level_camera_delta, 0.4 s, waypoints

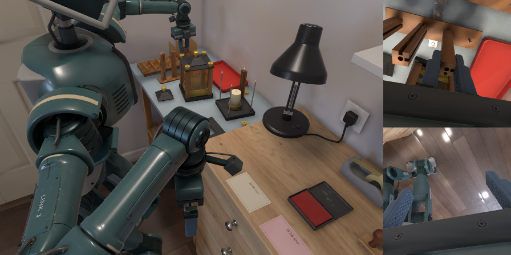R -10 522 345, 0 100 -1, 13 -1 -99, 110. L -38 675 1328, 1 100 -1, 89 -1 45, 20. Base. Camera 1597, 0 67 75, 100 0 0

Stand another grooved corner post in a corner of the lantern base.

R500500500 L508431489500501500490 B500500500
